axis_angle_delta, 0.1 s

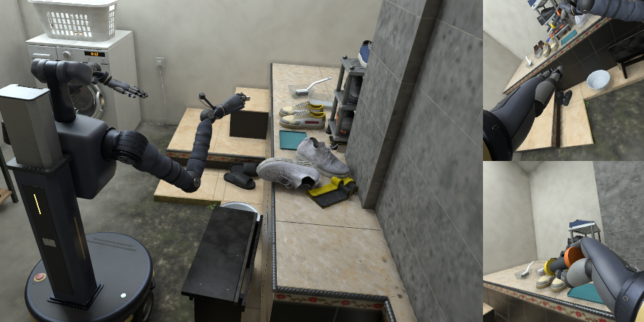R 665 -510 892, 92 -23 -31, 5 -71 70, 11, tips 15 33 124, 23 64 126, 6 54 124, -10 43 56, -22 41 51. L 605 65 816, 6 -19 -98, -32 93 -20, 30, tips 56 -104 74, 27 -144 97, 4 -153 102, -18 -145 97, -40 -123 85. Base. Camera -961 -800 1564, 84 14 -53, 20 -98 6

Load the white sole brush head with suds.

right position: 0.0 0.0 0.0; gripper: 0.0; thumb: 0.6 3.2 -1.4; index: -0.4 -3.1 -1.4; middle: 0.1 0.0 0.0; ring: 0.0 -0.1 0.0; little: 0.0 0.0 0.0
left position: 0.0 0.0 0.0; gripper: 3.0; thumb: 0.0 0.0 0.0; index: 0.0 0.0 0.0; middle: 0.0 -0.1 0.0; ring: 0.0 0.0 0.0; little: 0.0 0.0 0.0
base: 0.3 0.0 -0.1
